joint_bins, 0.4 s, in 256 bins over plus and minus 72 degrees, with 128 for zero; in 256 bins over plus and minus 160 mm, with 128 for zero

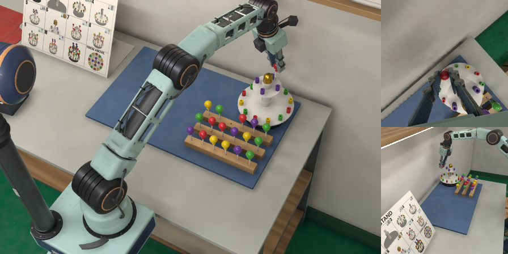R joints 14 50 2 51 -6 62 14, 732 -184 176, 25 -12 -96, -43 -90 0, 23. Torso joints 306. Base. Camera -441 -613 1421, 51 35 -78, 50 -87 -6

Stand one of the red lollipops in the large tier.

127 131 127 127 127 126 129 36 128 128 128 128
